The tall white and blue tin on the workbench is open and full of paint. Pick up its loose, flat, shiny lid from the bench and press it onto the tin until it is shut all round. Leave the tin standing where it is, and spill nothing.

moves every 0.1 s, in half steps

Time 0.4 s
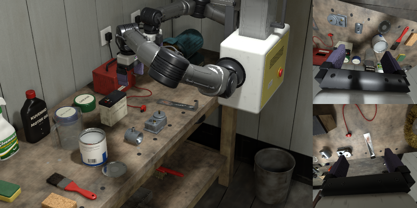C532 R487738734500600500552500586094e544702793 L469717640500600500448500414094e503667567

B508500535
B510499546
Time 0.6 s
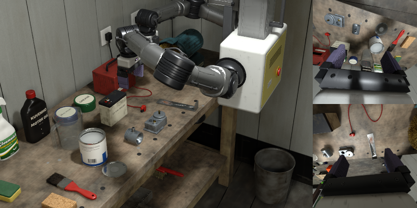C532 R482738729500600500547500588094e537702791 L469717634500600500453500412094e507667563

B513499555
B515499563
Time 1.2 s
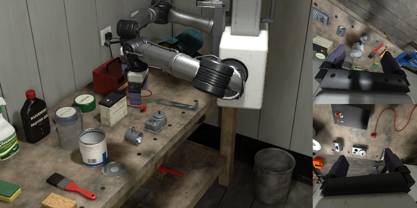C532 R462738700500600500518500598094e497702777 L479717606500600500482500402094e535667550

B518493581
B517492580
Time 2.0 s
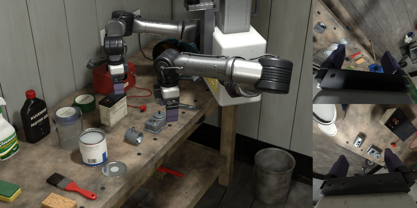C532 R453737661500600500479500598094e455702744 L504716580500600500521500402094e579667550

B504496526
B502498514
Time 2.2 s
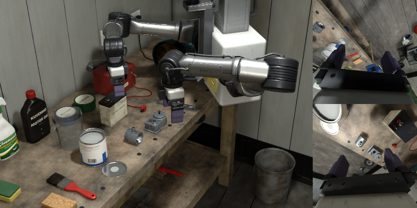C532 R453737658500600500476500597094e451702740 L507717579500600500524500403094e583667551

hold
hold
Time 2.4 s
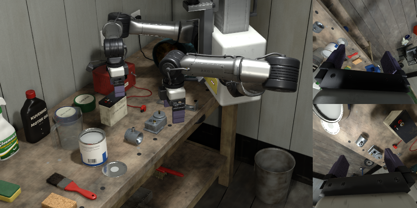C532 R453738658500600500476500597094e451702739 L507717579500600500524500403094e584667552

hold
hold
hold
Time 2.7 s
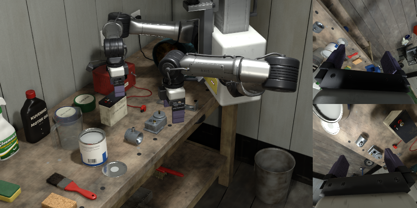C532 R453738658500600500476500597094e451702739 L507717579500600500524500403094e584667552

R502502496500498500464 L509520487500506500464
R503504490 L517546470500514500500
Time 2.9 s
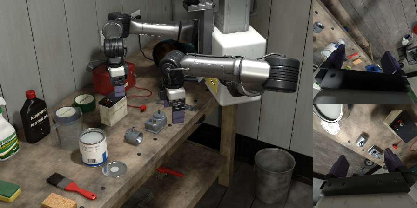C532 R453738658500600500476500597094e451702739 L507717579500600500524500403094e585668551

R506508481500494500500 L522576451500522500500
R507510475500492500500 L525596439500530500500
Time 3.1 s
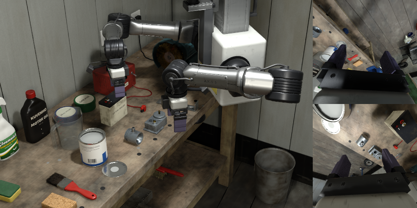C532 R453738656500600500474500596079e451702737 L510725573500600500515500401085e587677547

R509514471500490500500 L521608435500538500500
R510516469500490500500 L509612439498544500500
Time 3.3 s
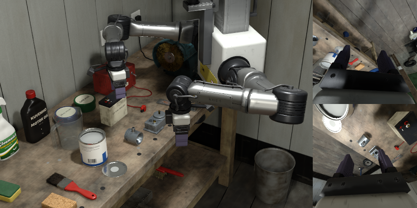C532 R454740653500600500470500595061e451703734 L512736566500600501502501400067e590692542

R514522464500488500500 L492616447498550500500
R514526462500488500500 L479612454498554498500
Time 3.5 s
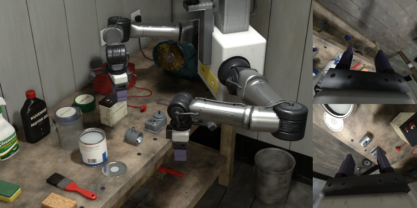C532 R456742649500600500466500594058e451704731 L512748561499600501484501401058e591702540

R512526466500490500500 L468590469498548498500e470632483
R509522475500490500500 L464564484500538500500e461652492
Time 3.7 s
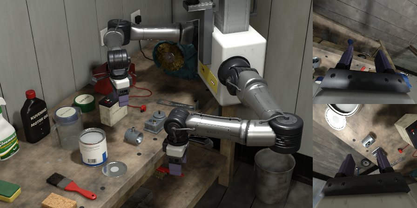C532 R457745646500600500463500593058e452705727 L509758557500600500466500406058e588714538

R508522479500492500500 L461552494500534500500e458622501
R509524477500492500500 L457550497498536500500e454592505
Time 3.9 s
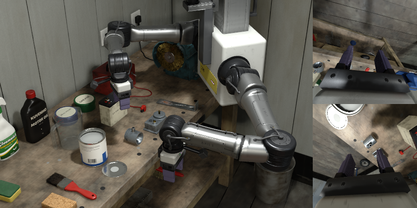C532 R458747644500600501460500592058e452707724 L504764556500600501455501411058e583728538

R512528468498490500500 L434552506498546500500
R514544462498486500500 L408560519500556500500e402598522
